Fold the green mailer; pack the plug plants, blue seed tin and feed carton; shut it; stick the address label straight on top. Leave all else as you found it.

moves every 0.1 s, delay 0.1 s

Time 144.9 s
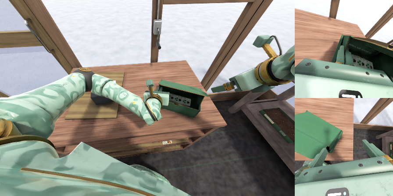C553 R577568321501585553590476537110e626536239 L515599342526539588596484479002e436567322

R473493509489485496500
R466496511489485496500
R461498513490485495500
R457499514490485495500
R456500514490486496500
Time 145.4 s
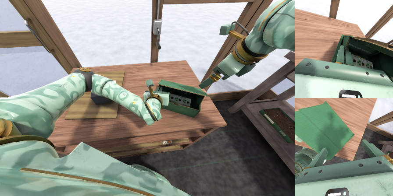C553 R560565326496594535573479565110e615529256 L515599342526539588596484479002e436567322

R456500514490486496500
R456500514490485496500
R456500514490485496500
R457500514490485496500
R458500514490485496500
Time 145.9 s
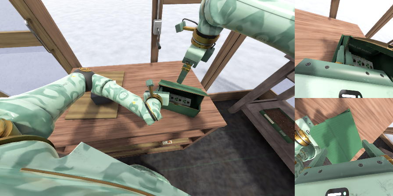C553 R536566334496599513551490586110e591524274 L515599342526539588596484479002e436567322

R463503512491487497500
R470507510493490497500
R483515506497494498500
R494520502
R500514500
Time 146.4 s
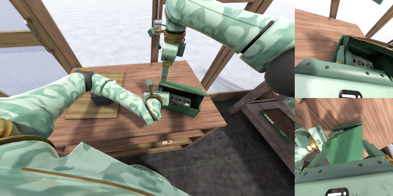C553 R521571339501600500533500594110e565525283 L516599342526539588596484479002e437567322

R501505500
R500500500500500500500
hold
hold
L500499499500500499528
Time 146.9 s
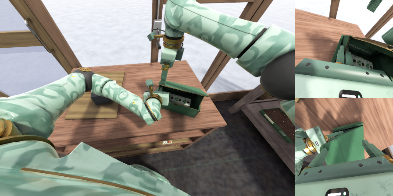C553 R521573339500600500533500594110e565527283 L515599342526539588596484479002e436566322

hold
hold
hold
L499499498
L497495489
L494490480e495521490
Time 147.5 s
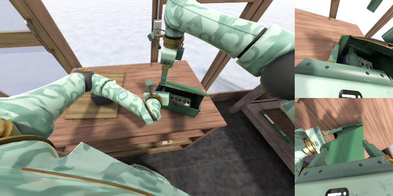C553 R521573339500600500533500594110e565527283 L515599341526539588596483479030e436567322

L493488476e495529485
L490489478500498500500e495532481
L479493491501492500500e491535476
L468497506501486500500e485535473
L466500513499486500500e483527476
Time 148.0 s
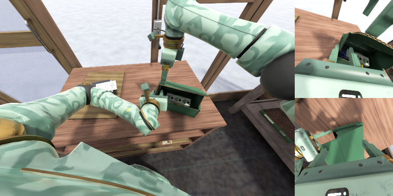C553 R521573340500600500533500594110e565527283 L510594332522539589597483483030e433581314

L472501513498490500500e482514484
L482501510496499500500e478497496
L491502508493507500500e474481508
L497502507492513500500
R500501498 L499502506492515501500
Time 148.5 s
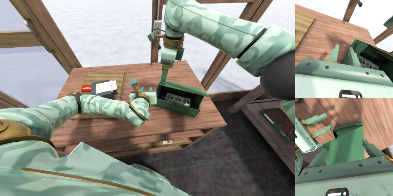C553 R521573340500600500533500594110e565527283 L497595338514545588598483493030e422585308

R498508494 L500502505491516501500
R496517489 L501502505490516500500
R495521487 L501502505490516500500
R496521487 L501503505490516500500
R496521488 L501503505489515500500
